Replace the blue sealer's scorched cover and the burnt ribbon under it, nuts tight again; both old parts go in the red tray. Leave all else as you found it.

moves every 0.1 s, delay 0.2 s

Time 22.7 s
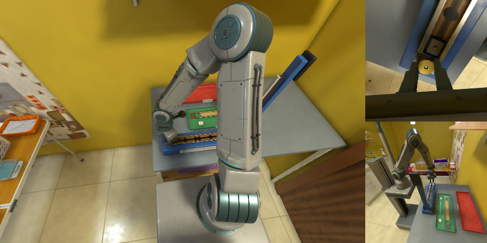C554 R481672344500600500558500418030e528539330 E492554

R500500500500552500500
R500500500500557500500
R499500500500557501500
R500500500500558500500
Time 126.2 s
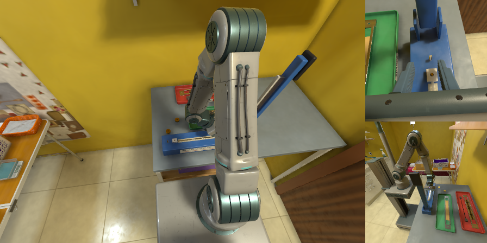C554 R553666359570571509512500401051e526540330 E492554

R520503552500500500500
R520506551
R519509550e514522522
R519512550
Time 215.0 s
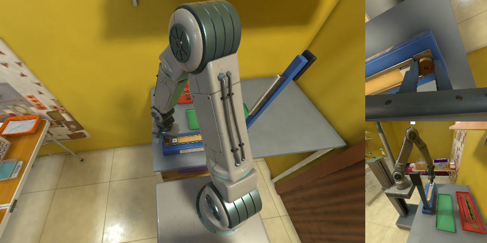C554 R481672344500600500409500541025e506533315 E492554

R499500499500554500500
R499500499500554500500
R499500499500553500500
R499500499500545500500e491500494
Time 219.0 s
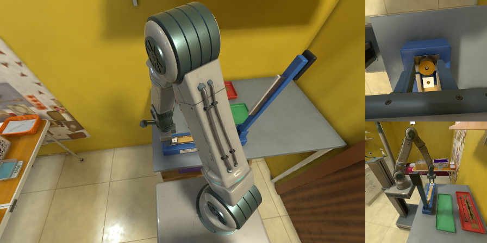C554 R480672344501600500465500594036e500533311 E492554

R500499501500463500500
R500499501500474500475
R501500500500494500500
R500500500500513501500
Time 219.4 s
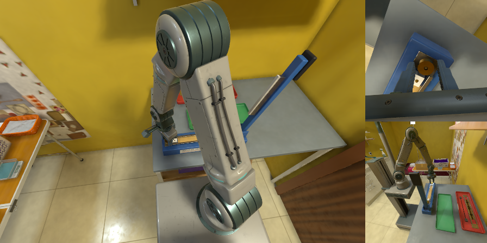C554 R481672344500600500427500569026e504533313 E492554

R500500500500529501500
R500500500500536500500
R500500500500534500500
R500500500500527500500
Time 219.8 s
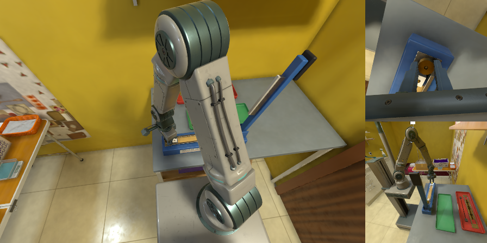C554 R481672344500600500454500589025e502533312 E492554

R500500500500515500500
R500500500500506500500
hold
hold
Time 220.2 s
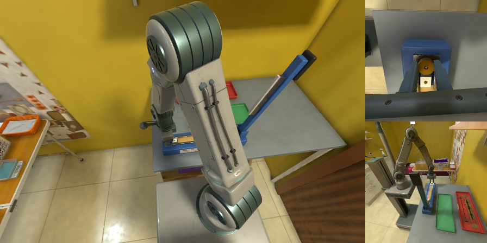C554 R481672344500600500478500598025e500533310 E492554

R500500500500511500500
R500500499500522500500
R500500499500528500500
R500500499500526500500
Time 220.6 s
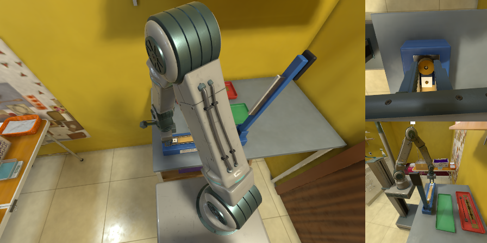C554 R481672344500600500493500600025e498533310 E492554

R500500499500517500500
hold
hold
R500500499500490500511
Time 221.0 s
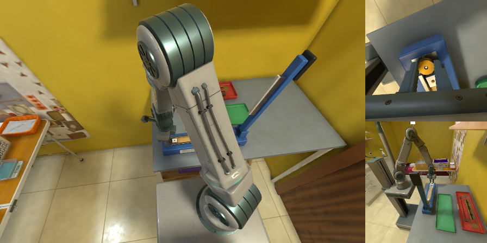C554 R481672344500600500518500598025e496533308 E492554

R500500499500479500500
R500500499500467500500e512499509
R500500499500459500500
R500500500500455500500
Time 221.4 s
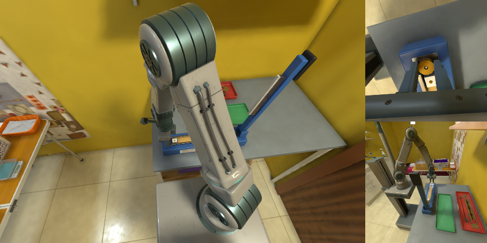C554 R481672344500600500492500600025e499533310 E492554

R500500500500455500500
R500500501500462500500
R500500500500473500475
R500500500500494500500
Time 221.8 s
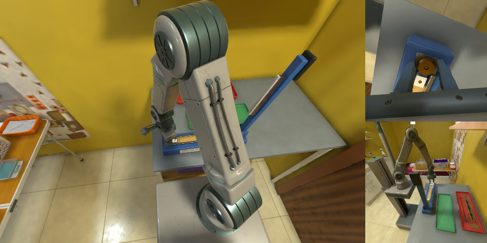C554 R481672344500600501437500578036e503533313 E492554

R500500500500513500500
R500500500500529500500
R500500500500537500500
R500500500500535500500
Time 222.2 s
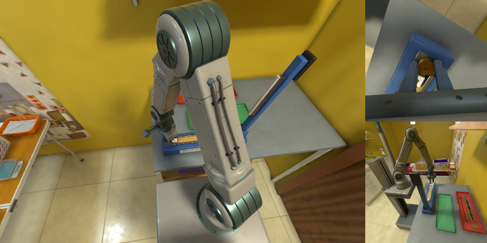C554 R481672344500600500445500583026e502533312 E492554

R500500500500527500500
R500500500500515500500
hold
hold
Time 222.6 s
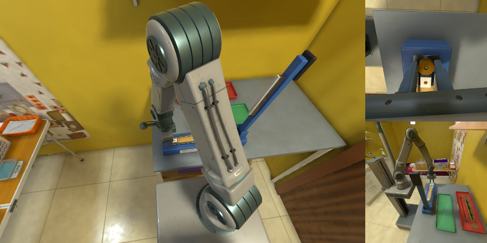C554 R481672344501600500481500598026e499533311 E492554

R500500500500511500500
R500500500500522500500
R500500499500528500500
R500500499500526501500
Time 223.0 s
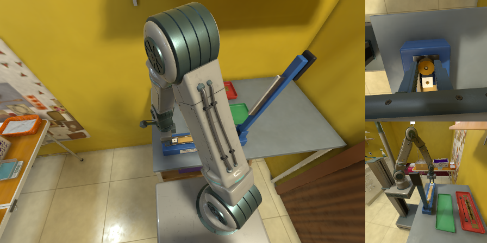C554 R481672344501600500496500600026e498533310 E492554

R500500499500517500500
hold
hold
hold
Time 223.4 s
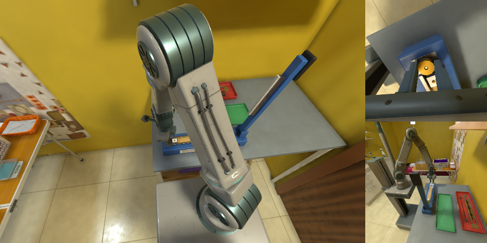C554 R481672344501600500521500598026e496534308 E492554

R500500499500490500510
R500500499500479500500
R500500499500467500500
R500499500500459500500
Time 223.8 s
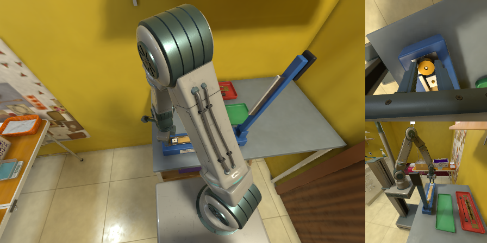C554 R481672344500600500508500600036e497534309 E492554

R501499501500455500500
R501500501500456500500
R500500500500463500500e513500509
R500500500500473500475
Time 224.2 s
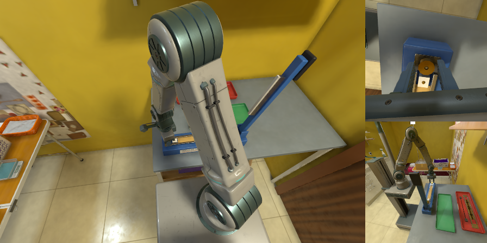C554 R481672344500600501450500587036e501533312 E492554

R500500500500493500500
R500500500499513500500
R500500500499530500500
R500500500500537500500
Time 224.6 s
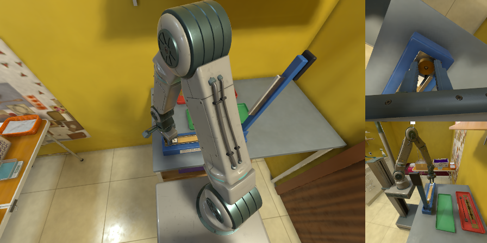C554 R481672344500600500438500579025e503533313 E492554

R500500500500534500500
R500500500500526500500
R500500500500515500500
R500500500500506500500
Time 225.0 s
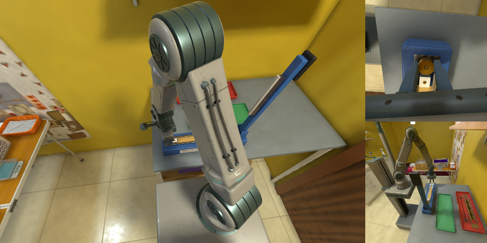C554 R481672344500600500482500598025e500533311 E492554

hold
hold
R500500499500511500500
R500500499500522500500
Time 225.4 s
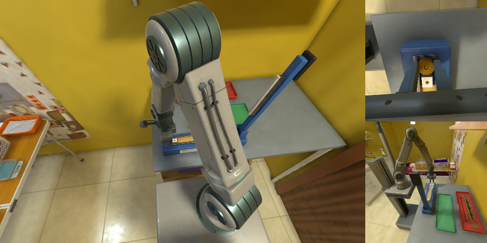C554 R481672344500600500486500599025e499533311 E492554

R500500499500528500500
R500500499500526500500
R500500499500517500500
R500500499500507500500
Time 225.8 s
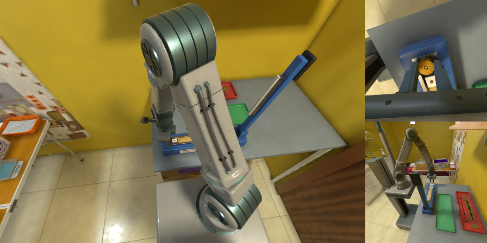C554 R481672344500600500518500598025e497534309 E492554

hold
hold
R500500499500490500511
R500500499500479500500
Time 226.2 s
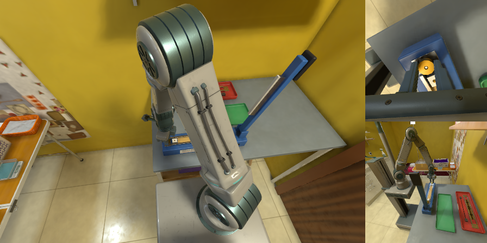C554 R481672344500600500524500597025e496534308 E492554

R500500500500467500500
R500500501500459500500
R500499501500455500500
R500499500500456500500
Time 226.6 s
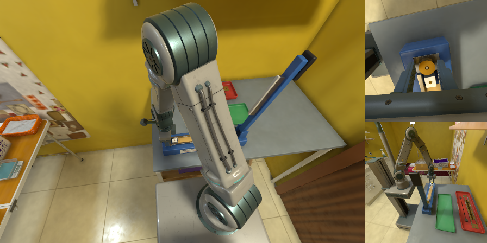C554 R481672344500600500483500599036e499533310 E492554

R500500500500463500500
R500500500500474500475
R500500500500494500500
R500500500500513500500
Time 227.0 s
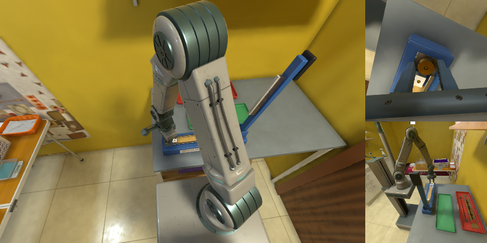C554 R481672344500600500436500577034e503533313 E492554

R500500500500529500500
R500500500500537500500e495500496
R500500500500535500500
R500500500500527500500
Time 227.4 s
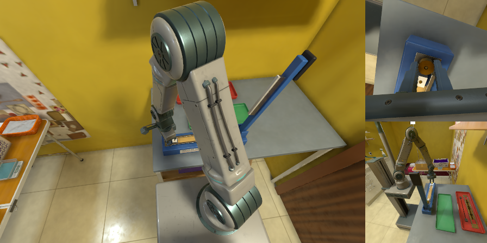C554 R481672344501600500464500593025e501533311 E492554

R500500500500516500500
hold
hold
R500500500500510500500
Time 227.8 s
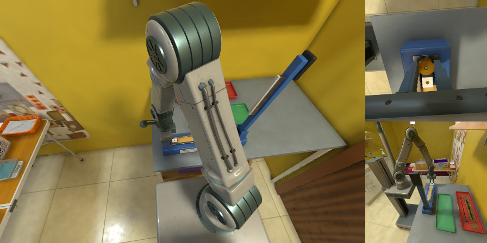C554 R481672344501600500487500599025e499533310 E492554

R500500500500519500500
R500500499500523500500
R501500499500522500500
R501500499500515500500
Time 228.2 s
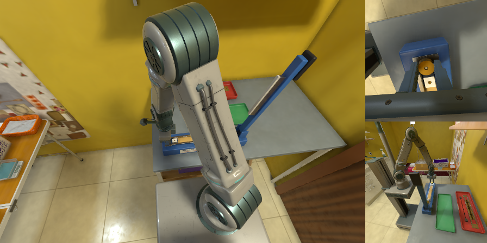C554 R480672344500600500506500600026e498533309 E492554

hold
hold
R501500499500501500510
hold
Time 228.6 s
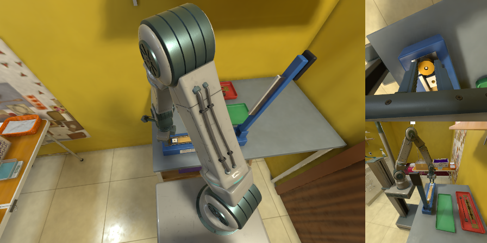C554 R480672344500600500518500598026e497533309 E492554

hold
hold
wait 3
R500496500
R500492500
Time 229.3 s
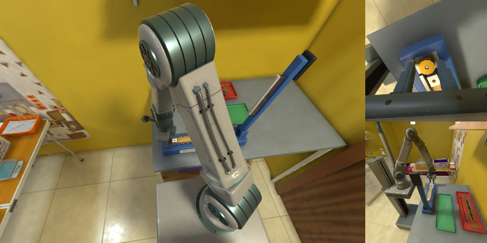C554 R481672344500600500519500598036e497533309 E492554

R500486500
R500481500500500500506
R500478500501497499500
R501478501503494498512
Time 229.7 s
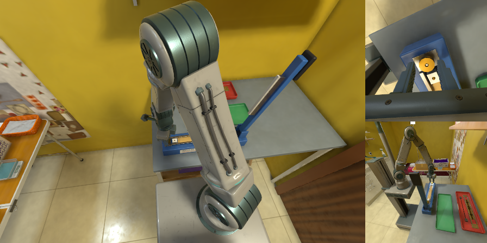C554 R481668344500600500519500598039e499531305 E492554

R502472503506489497500
R505466505507485496504
R510464509508483495500
R515467513508483495503
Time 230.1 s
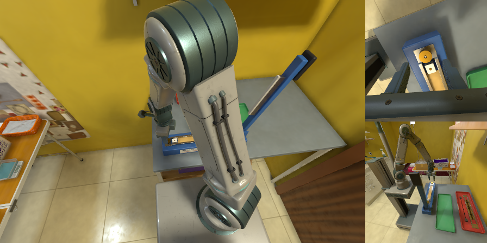C554 R481657345503600506508494599059e505525294 E492554

R517470517508483495500
R518470518508483495504
R519471518509483494500
R519471518509484494504
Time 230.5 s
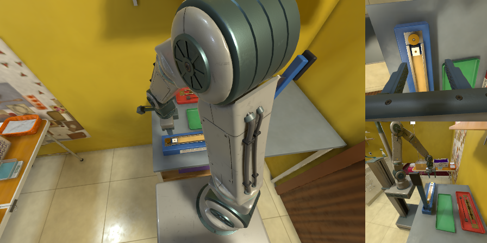C554 R487644350507598519483483597066e515521286 E492554

R519471518508484495500
R519470518508484495503
R519470518509483495500
R518470518509483495503
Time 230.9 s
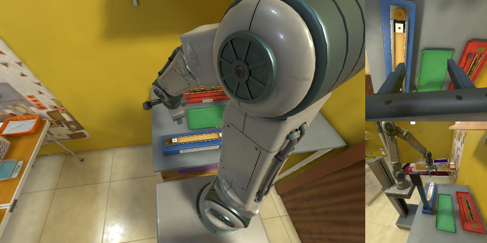C554 R495631358508594532459474588073e525519279 E492554

R518471518508483495500
R517470518508484495504
R517470517509484495500
R518470517509483495503
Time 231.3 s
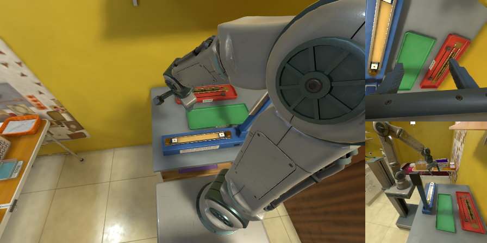C554 R503619365505589544438468571080e535518272 E492554

R518470517508483495500
R517470518508483495504
R516470518508484495500
R516472516508484495500
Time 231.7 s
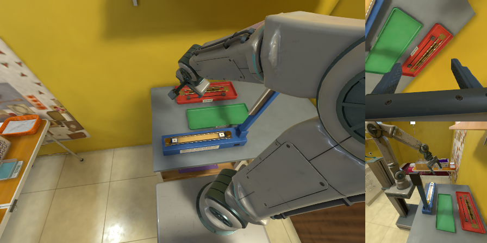C554 R510606372500583555421466551087e544519266 E492554

R514477513507487496500
R510483510505490497500e518504497
R505491505
R501497502
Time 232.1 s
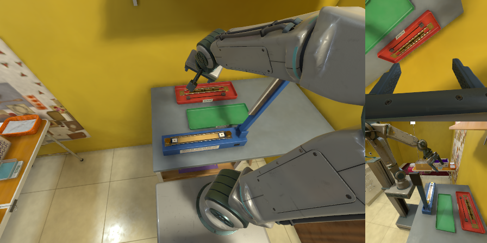C554 R516596378493577563410467530087e551520263 E492554

R500500500501500500500
R499500500
hold
hold
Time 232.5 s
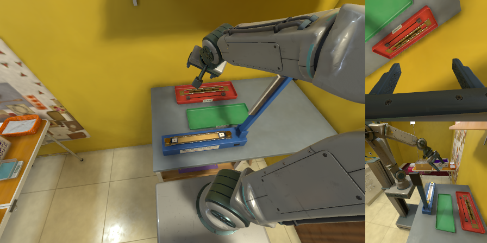C554 R517594379491576564409468526087e553521263 E492554

hold
hold
hold
hold
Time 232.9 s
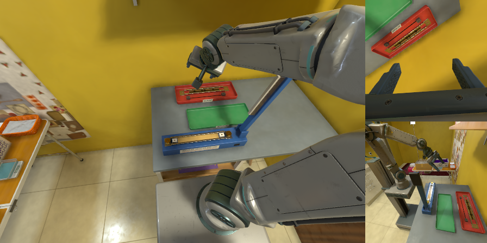C554 R517594379491576564409468526087e552521263 E492554

hold
hold
hold
hold
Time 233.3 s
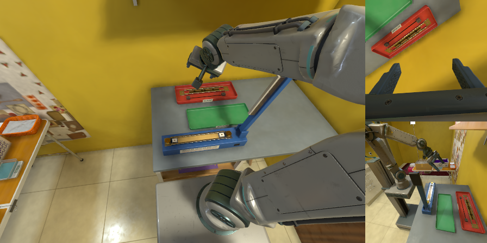C554 R517594379491576564409468526087e552521263 E492554

done
